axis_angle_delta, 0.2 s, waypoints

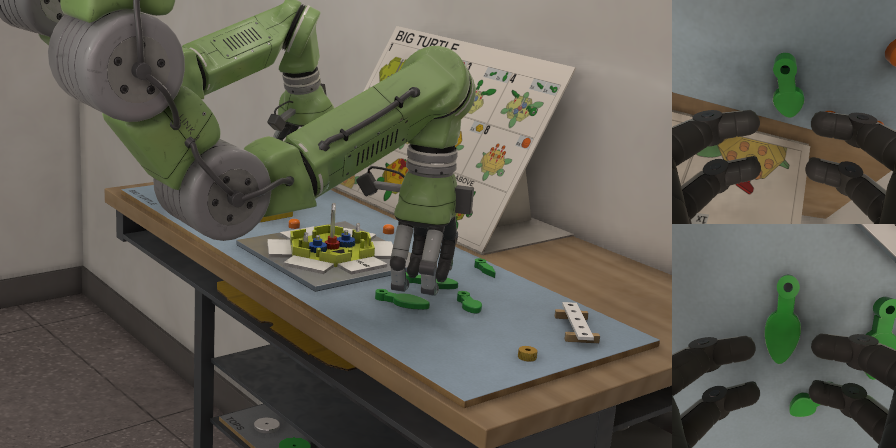R 471 -197 35, 0 0 -100, 80 61 0, 35, tips 18 -26 130, 18 26 131, -18 25 131, -18 -26 131. L 645 302 42, 27 9 -96, -32 95 0, 32, tips 18 25 131, 18 -24 130, -18 -24 131, -18 24 131. Base. Camera -344 -1142 522, 55 77 -31, 82 -57 5

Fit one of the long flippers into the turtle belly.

right position: 0.0 -0.1 0.1; gripper: 3.5; thumb: 0.0 0.0 0.0; index: 0.0 0.0 0.0; middle: 0.0 0.0 0.0; ring: 0.0 0.0 0.0
left position: 0.3 0.5 0.0; rotation: 0.52 -0.84 0.15 0.7; gripper: 3.2; thumb: 0.0 0.0 0.0; index: 0.0 -0.1 0.1; middle: 0.0 0.1 0.0; ring: 0.0 0.0 0.0
base: 0.0 0.1 0.0
